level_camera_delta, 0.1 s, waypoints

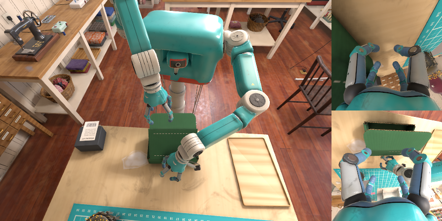R -31 486 335, 15 98 -14, 72 -21 -66, 86, tips 0 -50 123, 49 0 124, 0 49 124, -49 0 124. L -6 716 174, -44 87 -22, 53 5 -85, 46, tips 0 30 123, 30 0 123, 0 -30 123, -30 0 123. Base. Camera 1683, -2 81 58, 100 2 0

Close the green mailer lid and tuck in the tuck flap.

R510515490500440510540t500477500i524500500m500524499r476500499 L502510504516486501500i501500500m500499500r499500501 B500500500
